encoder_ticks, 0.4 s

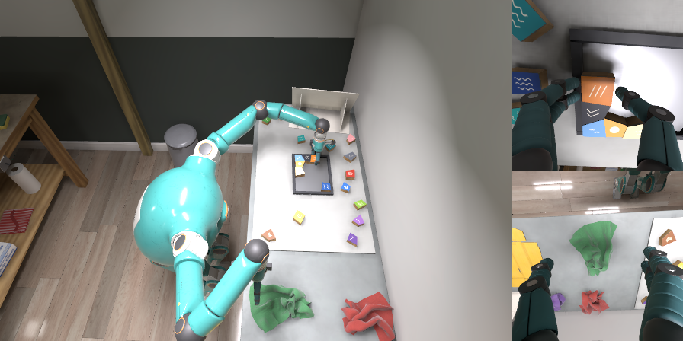R joints 155 106 -88 118 126 -115 -39, 333 -341 260, 0 0 -100, 0 100 0, 126, tips 0 -75 146, 12 74 147, -12 74 147. L joints 118 74 -94 71 -74 84 -70, 603 375 44, -1 1 -100, 0 -100 -1, 51, tips 0 35 145, 12 -34 146, -12 -34 146. Torso joints 390. Base. Camera 368 -735 1412, -4 60 -80, 100 4 -2
3815,3254,1044,3389,3485,742,1600,126,0,-75,146,12,74,147,-12,74,147,3387,2891,979,2854,1211,3005,1257,51,0,35,145,12,-34,146,-12,-34,146,390,0,0,2048

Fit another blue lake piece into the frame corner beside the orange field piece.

3815,3253,1044,3389,3485,742,1601,126,0,-75,146,12,74,147,-12,74,147,3414,2900,991,2822,1214,3053,1222,52,0,35,145,12,-34,146,-12,-33,146,390,0,0,2048
